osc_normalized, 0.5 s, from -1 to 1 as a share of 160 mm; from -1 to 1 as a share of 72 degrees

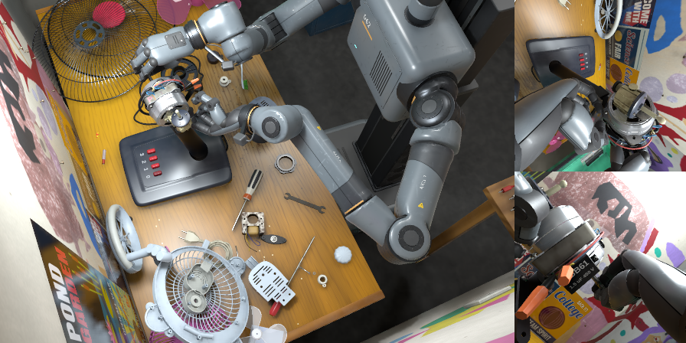R 675 -88 390, 64 -10 -77, 76 22 61, 0, tips 15 43 121, 24 50 124, 6 49 121, -14 43 56. L 595 8 384, 58 -80 17, -30 -1 95, 4, tips 17 -32 107, 25 -61 109, 6 -44 74, -13 -40 67. Base. Camera 675 587 1384, -16 -35 -93, -94 33 4

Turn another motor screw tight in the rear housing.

[0.000, 0.000, 0.000, 0.000, 0.000, 0.000, 1.00, 0.000, 0.000, 0.000, 0.000, 0.000, 0.000, 0.000, 0.000, 0.000, 0.000, 0.000, 0.000, 0.015, -0.052, 0.052, 0.000, 0.000, 0.000, 0.91, 0.000, 0.000, 0.000, 0.000, 0.000, 0.000, 0.000, 0.000, 0.000, 0.000, 0.000, 0.000, 0.000, 0.000, 0.000]
